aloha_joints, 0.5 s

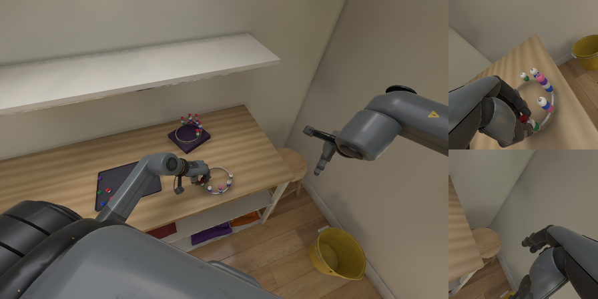R joints 70 71 -65 118 -125 81 -98, 519 -144 1074, 0 0 -100, 96 -28 0, 96, tips 17 -13 122, 29 106 123, 6 107 125, -18 107 121. L joints -20 25 5 109 -130 63 136, 412 245 849, 0 1 -100, -81 58 1, 7, tips 17 -35 123, 25 -60 124, 6 -57 124, -13 -40 62. Torso joints 752. Camera 120 28 1501, 58 23 -78, 36 -93 0
[-0.341, 0.438, 0.094, 1.903, -2.264, 1.091, 2.375, 0.07, 0.017, -0.035, 0.123, 0.025, -0.060, 0.124, 0.006, -0.057, 0.124, -0.013, -0.040, 0.062, 1.219, 1.231, -1.142, 2.067, -2.187, 1.414, -1.702, 1.00, 0.017, -0.013, 0.122, 0.029, 0.106, 0.123, 0.006, 0.107, 0.125, -0.018, 0.107, 0.121, 0.752]

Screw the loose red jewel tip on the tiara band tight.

[-0.027, 0.643, -0.081, 1.548, -1.863, 1.478, 1.541, 0.00, 0.018, -0.045, 0.120, 0.025, -0.055, 0.123, 0.006, -0.053, 0.122, -0.013, -0.041, 0.058, 1.220, 1.232, -1.142, 2.067, -2.185, 1.415, -1.704, 1.00, 0.017, -0.013, 0.122, 0.029, 0.106, 0.124, 0.006, 0.107, 0.125, -0.018, 0.107, 0.121, 0.751]
